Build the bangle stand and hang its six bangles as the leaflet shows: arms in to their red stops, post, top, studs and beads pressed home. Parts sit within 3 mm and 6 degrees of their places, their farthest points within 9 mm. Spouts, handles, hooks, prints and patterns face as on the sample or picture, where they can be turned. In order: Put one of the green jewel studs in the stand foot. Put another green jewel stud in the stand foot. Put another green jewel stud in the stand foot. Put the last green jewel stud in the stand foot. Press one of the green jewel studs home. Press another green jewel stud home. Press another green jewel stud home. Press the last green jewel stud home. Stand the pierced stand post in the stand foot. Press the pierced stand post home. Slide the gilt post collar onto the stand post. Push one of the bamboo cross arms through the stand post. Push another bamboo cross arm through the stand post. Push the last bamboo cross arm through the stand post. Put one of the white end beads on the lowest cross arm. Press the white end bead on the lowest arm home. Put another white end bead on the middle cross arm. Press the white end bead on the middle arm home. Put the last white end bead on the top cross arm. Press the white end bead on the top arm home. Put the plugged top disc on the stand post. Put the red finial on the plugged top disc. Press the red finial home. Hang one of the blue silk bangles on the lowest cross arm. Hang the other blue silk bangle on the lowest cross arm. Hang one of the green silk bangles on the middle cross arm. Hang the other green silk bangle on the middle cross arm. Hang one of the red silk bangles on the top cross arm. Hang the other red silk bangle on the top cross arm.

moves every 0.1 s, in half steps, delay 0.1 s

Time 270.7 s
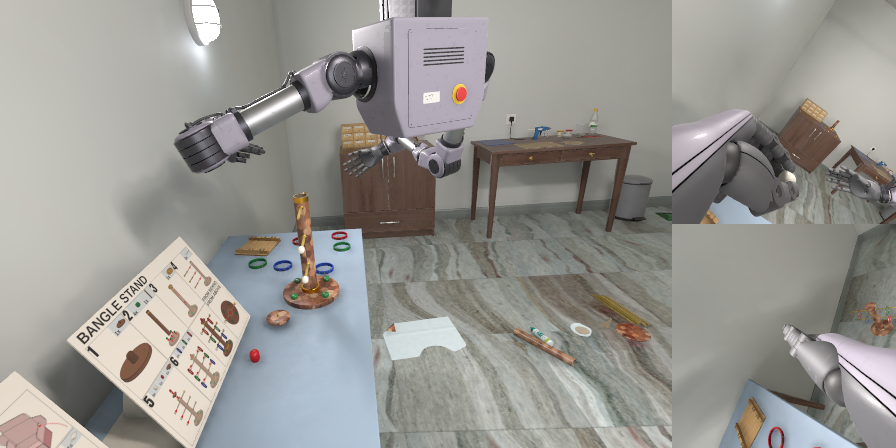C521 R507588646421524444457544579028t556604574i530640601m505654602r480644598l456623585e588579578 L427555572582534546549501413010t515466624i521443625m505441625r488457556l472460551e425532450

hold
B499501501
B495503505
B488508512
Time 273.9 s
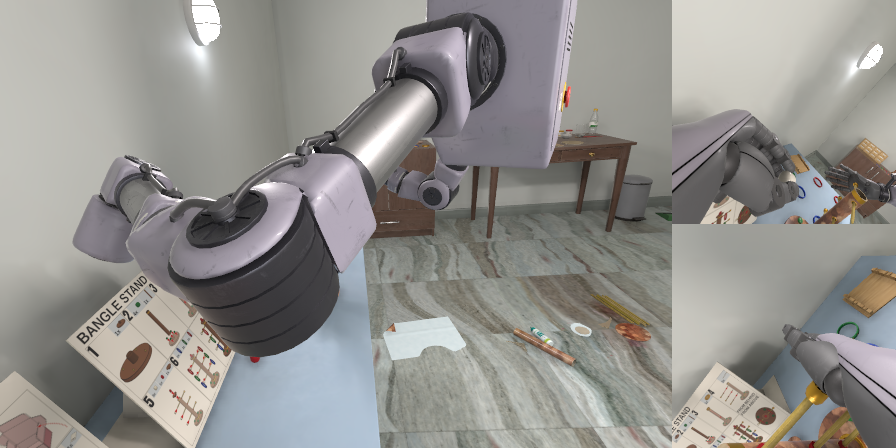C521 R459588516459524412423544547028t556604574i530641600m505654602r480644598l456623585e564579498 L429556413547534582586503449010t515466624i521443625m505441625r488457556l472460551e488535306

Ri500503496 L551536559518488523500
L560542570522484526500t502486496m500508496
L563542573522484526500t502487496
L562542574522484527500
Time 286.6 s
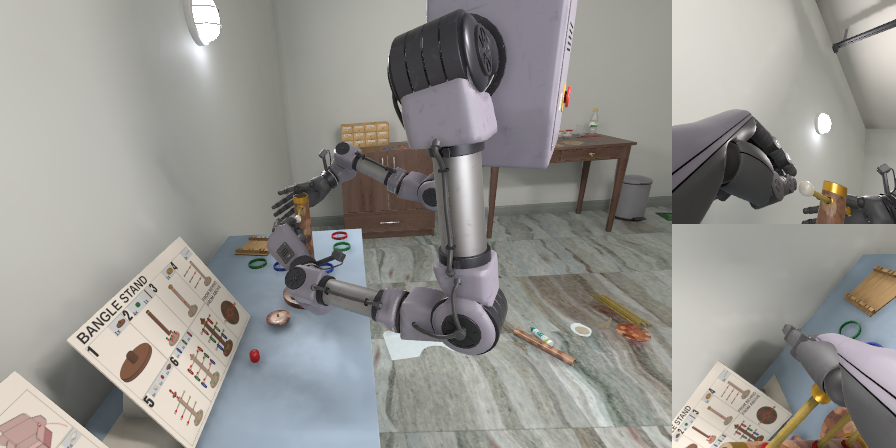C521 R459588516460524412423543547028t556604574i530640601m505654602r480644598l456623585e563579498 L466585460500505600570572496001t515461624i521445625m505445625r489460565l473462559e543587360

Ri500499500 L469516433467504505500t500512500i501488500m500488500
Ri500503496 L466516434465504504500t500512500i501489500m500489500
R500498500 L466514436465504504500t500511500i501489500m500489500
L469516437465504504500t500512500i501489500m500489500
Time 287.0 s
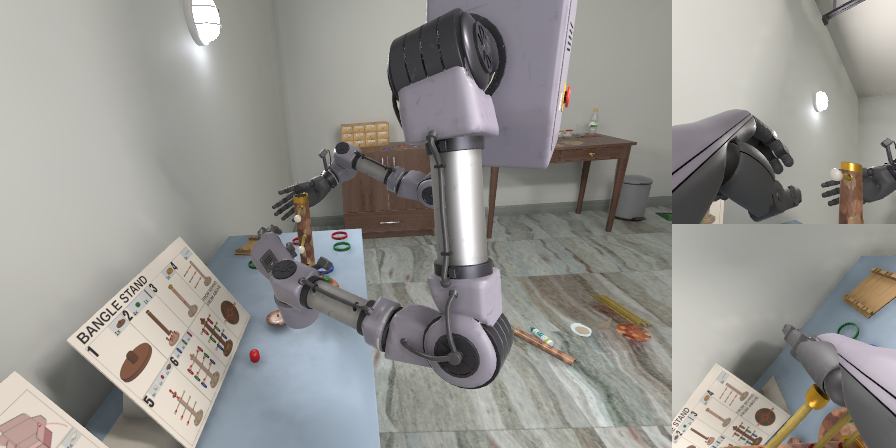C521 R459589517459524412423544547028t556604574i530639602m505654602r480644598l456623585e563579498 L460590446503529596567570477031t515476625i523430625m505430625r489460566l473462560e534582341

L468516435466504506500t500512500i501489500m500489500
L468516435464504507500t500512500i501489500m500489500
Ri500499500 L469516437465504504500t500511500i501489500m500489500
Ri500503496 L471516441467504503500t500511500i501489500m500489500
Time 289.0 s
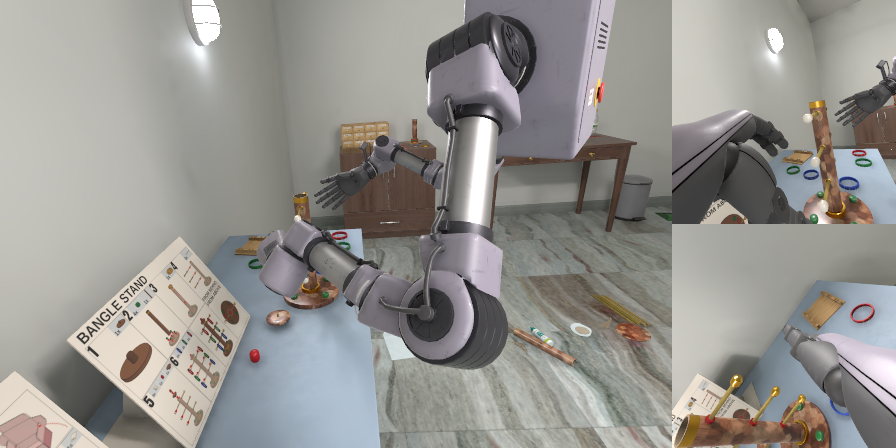C521 R499588546448524418430544557028t556604574i530641600m505654602r480644598l456623585e604579514 L475598451515570569552554434082t515502625i525405626m505405625r489460566l473462560e533567342

Ri500503496 B474451463
B479458469
B484467475
B490480484
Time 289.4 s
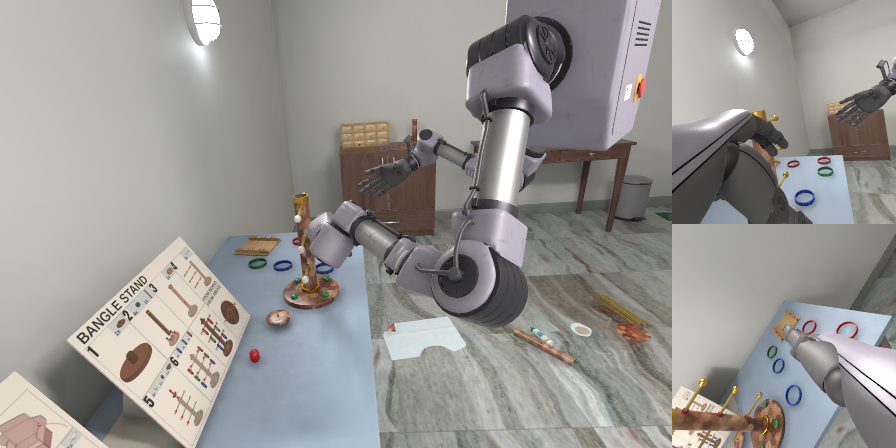C521 R533589564440524424437544564028t556604574i530640601m505654602r480644598l456623585e632579521 L499598472522570567544554429082t515502625i525405626m505405625r489460566l473462560e544567357

B496492493
hold
hold
hold
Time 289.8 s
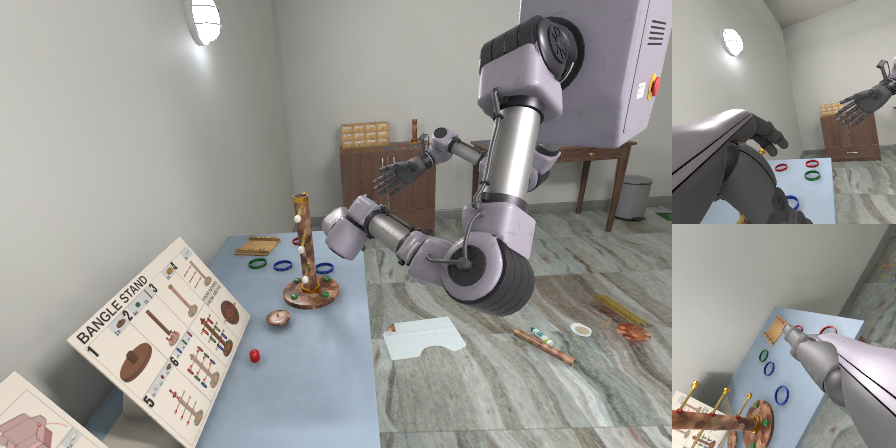C521 R539588566438524425438544565028t556604574i530640601m505654602r480644598l456623585e635579521 L502598475524571567543554428082t515502625i525405626m505405625r489460566l473462560e545567358

hold
hold
hold
L493504490498500501500
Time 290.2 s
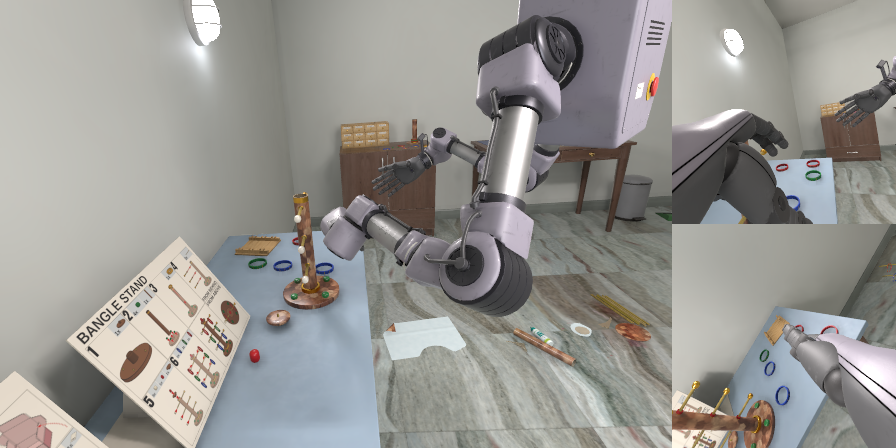C521 R539588566438524425438544565028t556604574i530640601m505654602r480644598l456623585e635579521 L502598475524571567543554428082t515502625i525405626m505405625r489460566l473462560e545567359

L485512474494500502500
L469522452489502505500
L456530436483504507500
L446536429480504509500
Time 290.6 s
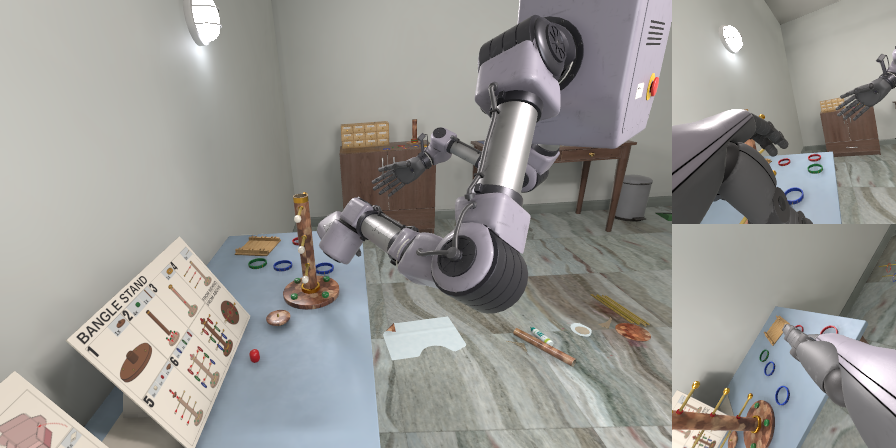C521 R539588567438524425438544565028t556604574i530640601m505654602r480644598l456623585e635579521 L498601468523575562541551424082t515502625i525405626m505405625r489460566l473462560e537557352

L440544430476504510500
L437548438474504511500
L432550448474504511500
L425554462472504512500
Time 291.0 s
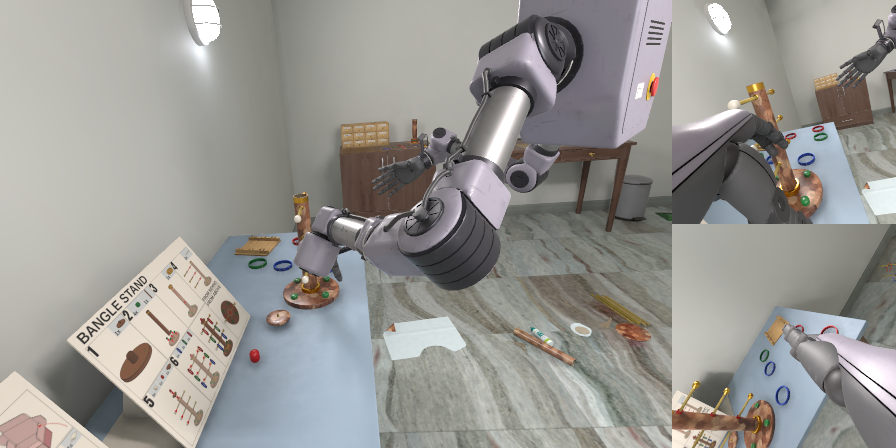C521 R539588566438524425438544565028t556604574i530640601m505654602r480644598l456623585e635579521 L485611453518586548535540415082t515502625i525405626m505405625r489460566l473462560e529550351

Ri500499500 L423558478469504513500
Ri500503496 L421562499467504514500
L420564516467504514500
L424560536469504513500
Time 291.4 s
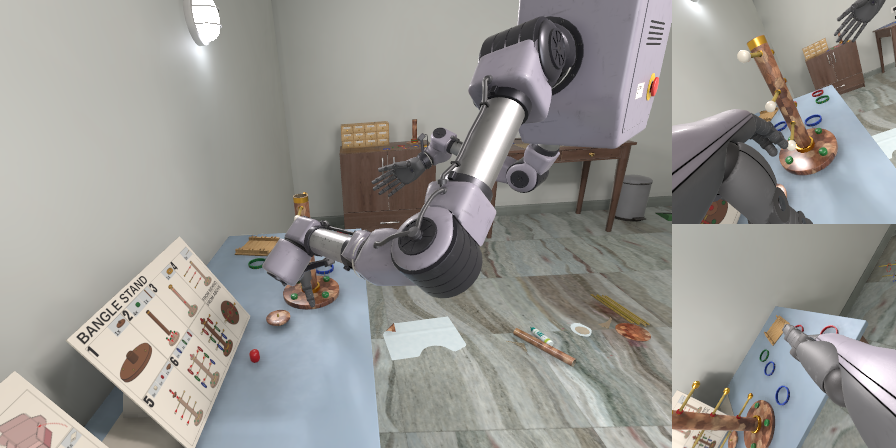C521 R539589566438524425438544565028t556604574i530639602m505654602r480644598l456623585e635579521 L468624449511596527529523407083t515502625i525405626m505405625r489460566l473462560e529565368

L431554553471504512500
L437550566473502514500
L446542568477502512500
Ri500499500 L464530552482502508500
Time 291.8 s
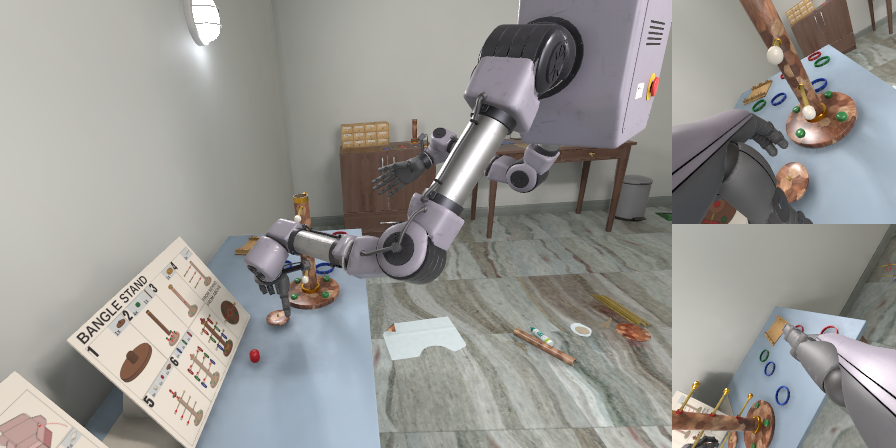C521 R539588567438524425438544565028t556604574i530640601m505654602r480644598l456623585e635579521 L453636459504600507526506404083t515502625i525405626m505405625r489460566l473462560e524573399

Ri500503496 L478518535487502505500
L490510517
L497502508
hold
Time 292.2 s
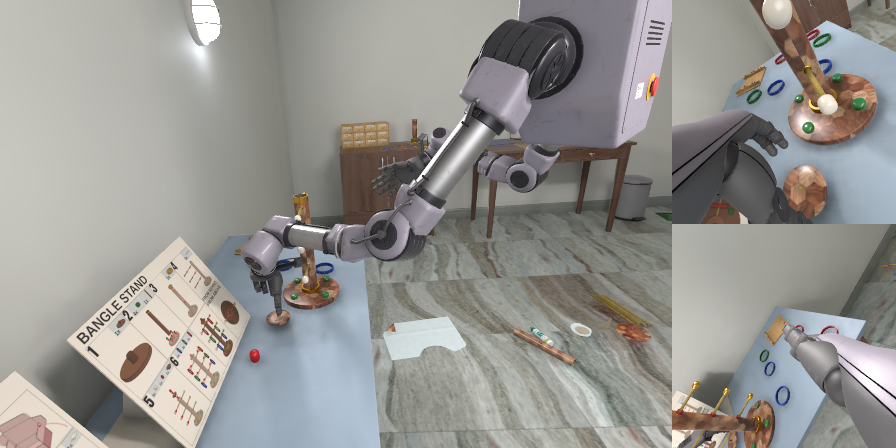C521 R539588567438524425438544565028t556604574i530640601m505654602r480644598l456623585e635579521 L449640465502600500524499403083t515502625i525405626m505405625r489460566l473462560e523573409

Ri500499500
Ri500503496
hold
L499500498
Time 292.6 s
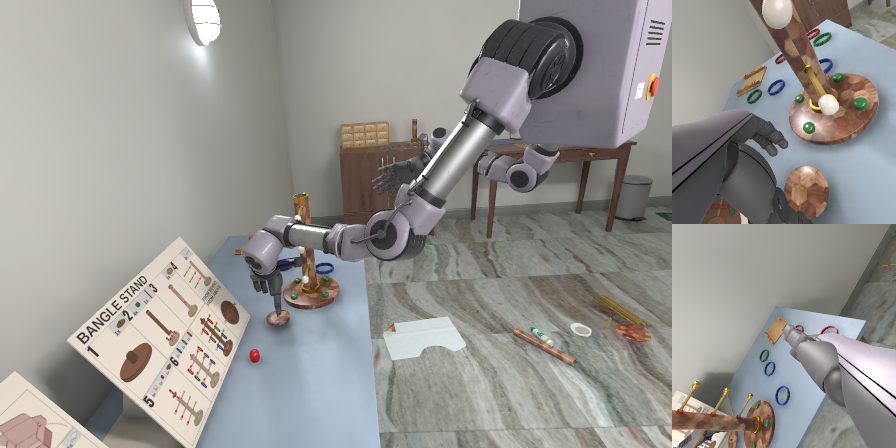C521 R539588567438524425438544565028t556604574i530639602m505654602r480644598l456623585e635579521 L448640465501600500524499403083t515502625i525405626m505405625r489460566l473462560e523573409

L497502499
Ri500499500
Ri500503496
L500498500
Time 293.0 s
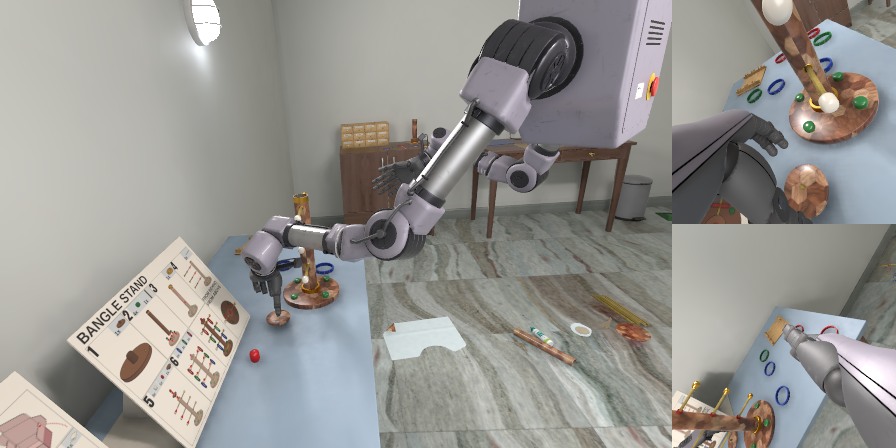C521 R539588567438524425438544565027t556604574i530639602m505654602r480644598l456623585e635579521 L448640465501600500524499403083t515502625i525405626m505405625r489460566l473462560e522572409

hold
L499506498
L500516500501500502500
Ri500499500 L500528500
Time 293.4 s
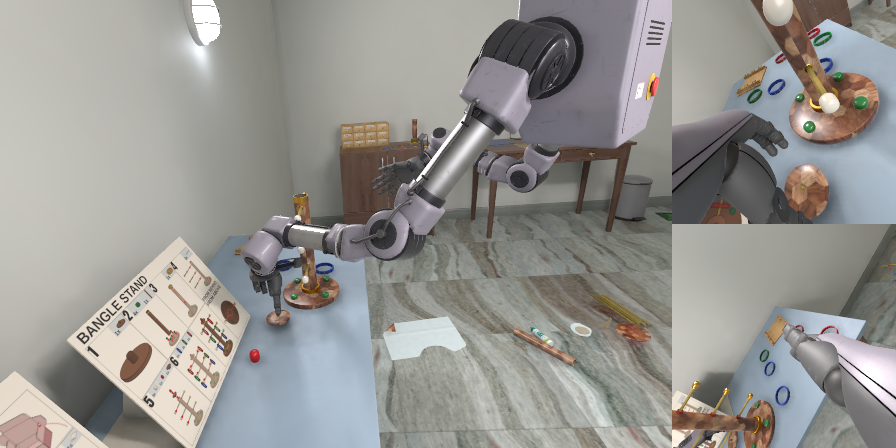C521 R539588567438524425438544565028t556604574i530641600m505654602r480644598l456623585e635579521 L448641465501600500524500403083t515502625i525405626m505405625r489460566l473462560e522572409

Ri500503496 L500540500501500502500
L500542500
L500536500
L500526500t500498500i500503500m500503500
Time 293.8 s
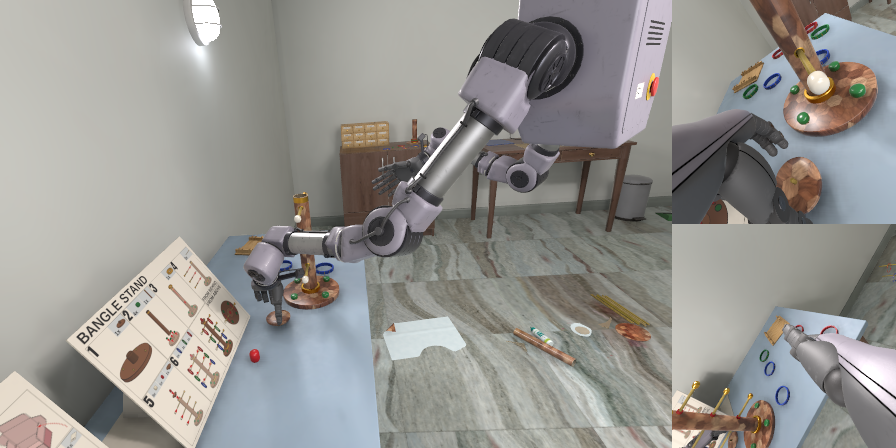C521 R539588567438524425438544565028t556604574i530640601m505654602r480644598l456623585e635579521 L448649465500600500524500403083t515502625i525405626m505405625r489460566l473462560e521571414

Ri500499500 L500516500t500496500i500504500m500505500
Ri500502497 L500510500i500504500m500505500
Ri500503496 L500504500t500497500i500504500m500505500
Lt500497500i500504500m500505500
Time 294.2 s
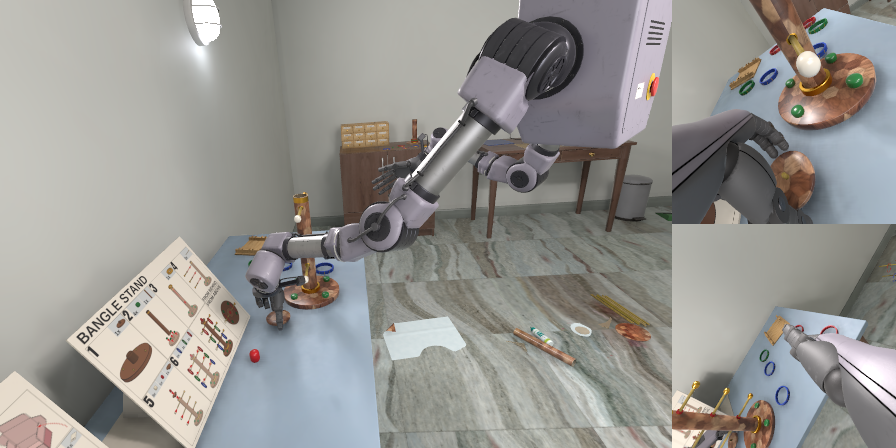C521 R539588567438524425438544565027t556604574i530639602m505654602r480644598l456623585e635579521 L448652465500600500524500403074t515498625i525409626m505409625r489460566l473462560e520571415

Lt500497500i500504500m500505500
Lt500497500i500504500m500505500
Lt500497500i500504500m500505500
Lt500497500i500505500m500505500
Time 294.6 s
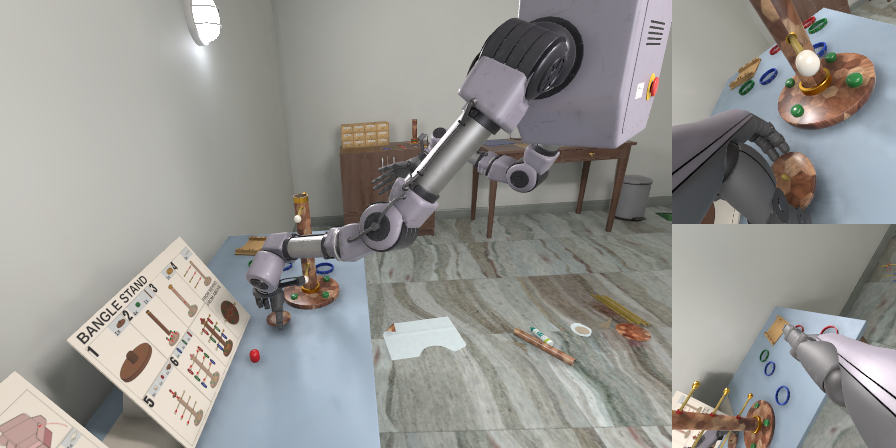C521 R539588567438524425438544565028t556604574i530640601m505654602r480644598l456623585e635579521 L448652465500600500524500403066t515495625i524414626m505415625r489460566l473462560e520571415

Lt500502500i500505500m500500499
Li500505500m500499500
Lt500497500i500501500m500502500
L500496500t500489500i500501500m500505500r500500498l500500498
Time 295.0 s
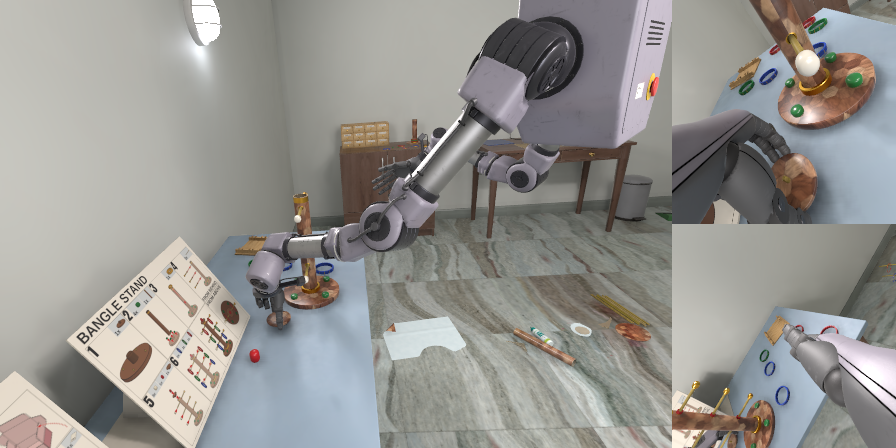C521 R539588567438524425438544565028t556604574i530640601m505654602r480644598l456623585e635579521 L448652465500600500524500403066t515497625i524418626m505416625r489460566l473462560e520571415

L500492500t501483500i500504500m500508499r500500497
L494478502500498500500i500506500l500500497
L486458508500496500500t501485499i499508499m500508498r500500497
L474438515500492500500r500500497l500500498
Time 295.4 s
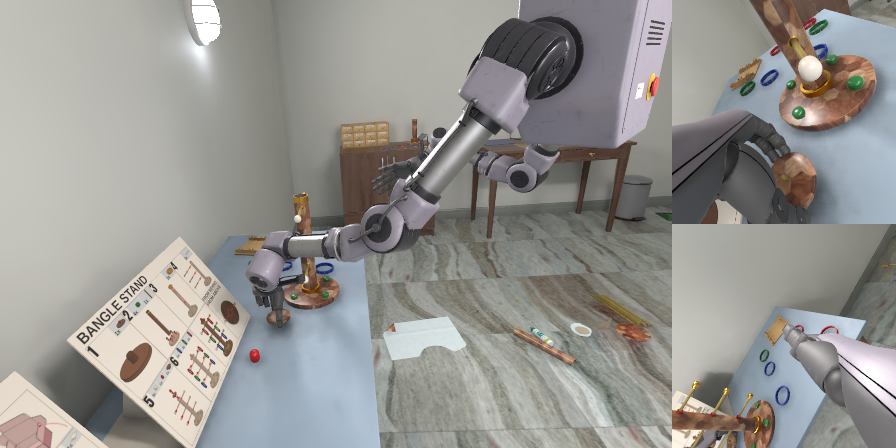C521 R539588566438524425438544565028t556604574i530640601m505654602r480644598l456623585e635579521 L447648466500600500525500403061t515493625i524417626m505417625r489460563l473462557e521571413

L466422521500488500500l500500498
L463412525498486501500r500500497l500500498
L466404527500484500500
L473404529500484500500i500506500r500499497l500499498
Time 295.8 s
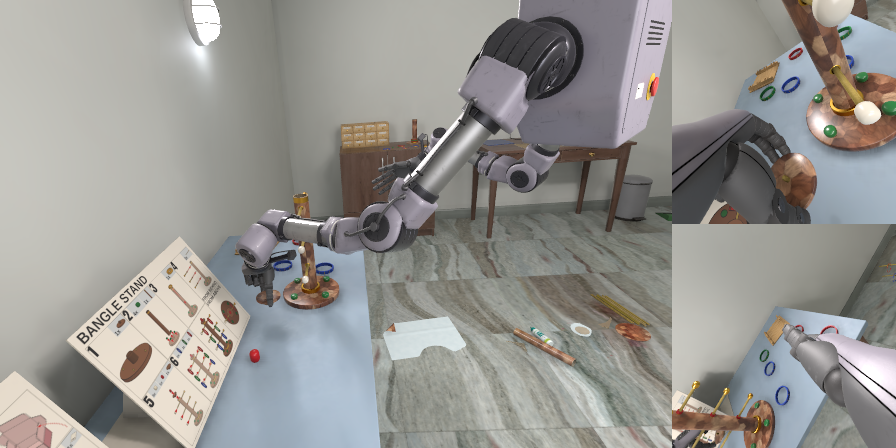C521 R539588567438524425438544565028t556604574i530640601m505654602r480644598l456623585e635579521 L440631470499600500534500406061t515494624i524418625m505418625r489460559l473462555e519569414

L481400527500484500500
L489400531500482500500
L497400529500482500500m500507499r500499498l500499498
L508400529500482500500
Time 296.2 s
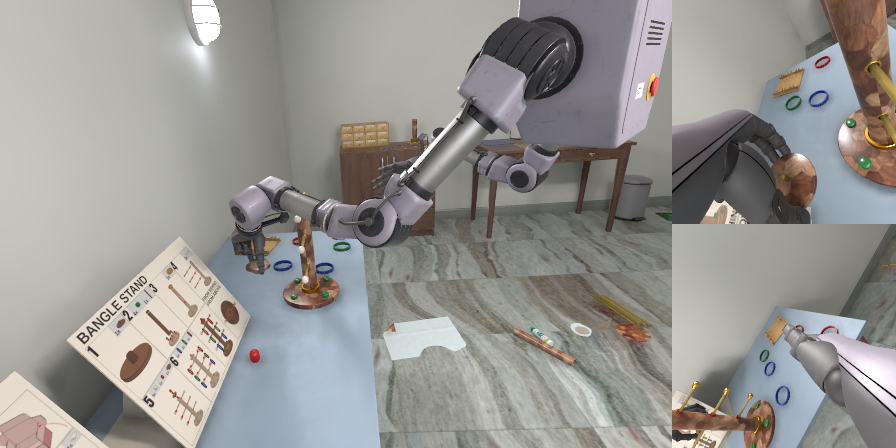C521 R539588566438524425438544565028t556604574i530640601m505654602r480644598l456623585e635579521 L437610476499600500546500411061t515494624i524418625m505418625r488459557l473461553e517568416

Ri500499500 L514402529500480500500
Ri500503496 L523406529499480498500
L530406531499480498500
L540410533500478500500
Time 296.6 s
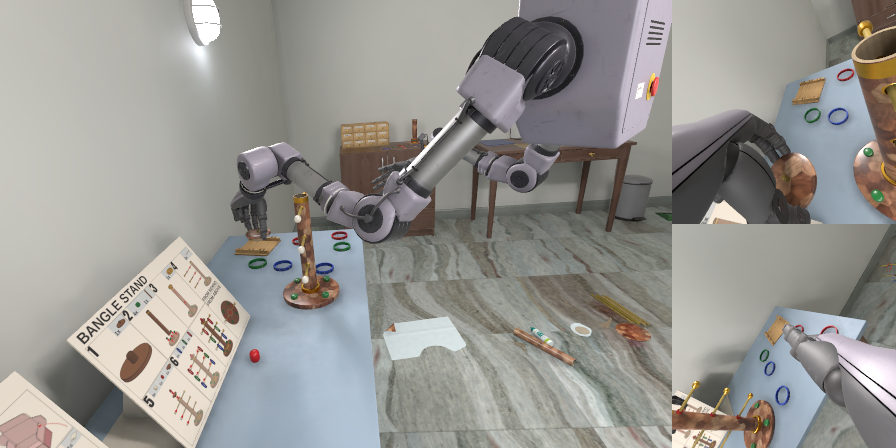C521 R539588566438524425438544565028t556604574i530639602m505654602r480644598l456623585e635579521 L441589482500600500558500419061t515493624i524418625m505418625r488458556l472461551e518568422

L549414534500476500500
L559422536499476498500
L565430542499474498500
Ri500499500 L570446547497472499500
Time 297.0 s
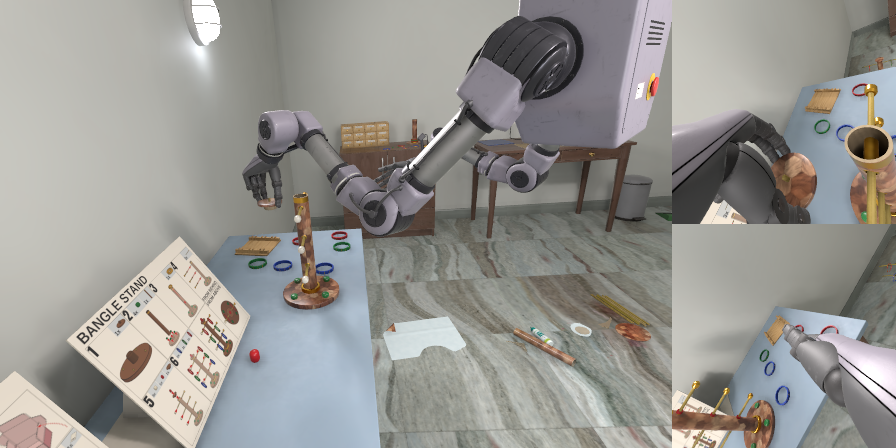C521 R539588566438524425438544565028t556604574i530640601m505654602r480644598l456623585e635579521 L452571490500600500572500431061t515493624i524418625m505418625r488458556l472461551e524568437

Ri500503496 L572462548497472499500
L563478545499476498500
L545492535500482500500
L526500520498490501500
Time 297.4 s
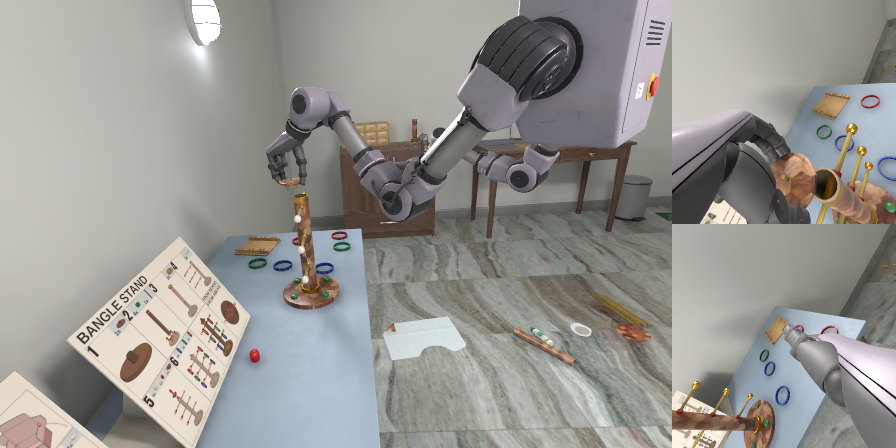C521 R539588567438524425438544565028t556604574i530640601m505654602r480644598l456623585e635579521 L465564499500600500584500446061t515493624i524418625m505418625r488458556l472461551e538567453

Ri500499500
Ri500503496
L498500501
hold
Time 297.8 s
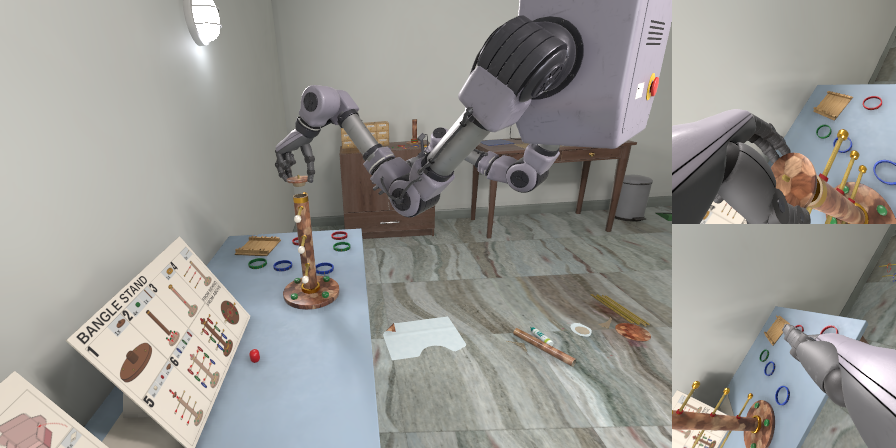C521 R539588566438524425438544565028t556604574i530639602m505654602r480644598l456623585e635579521 L468564500500600499586500449061t515493624i524418625m505418625r488458556l472461551e539567455

L500504500
Ri500499500 L500508500501500497500
Ri500503496 L499516503503500497500
L499524503503500497500
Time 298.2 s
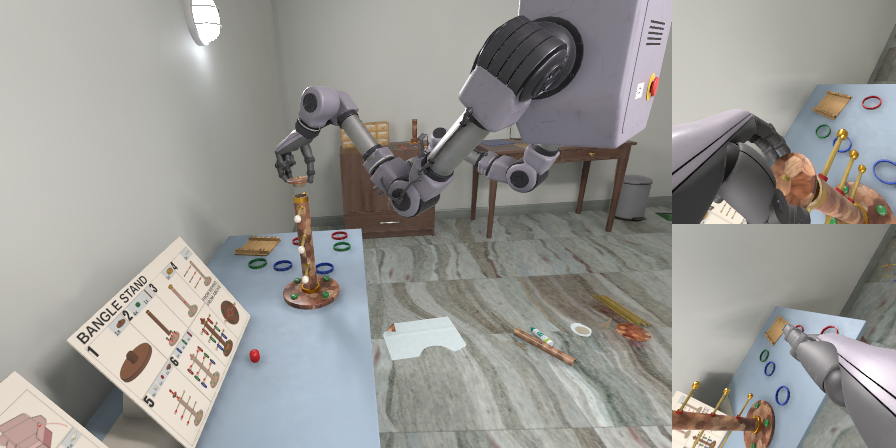C521 R539588567438524425438544565027t556604574i530639602m505654602r480644598l456623585e635579521 L468565501501600500586499449061t515493624i524418625m505418625r488458556l472461551e539567454

L499528503503500497500
L501526502503500497500
L501522502
Ri500499500 L500518500502500499500
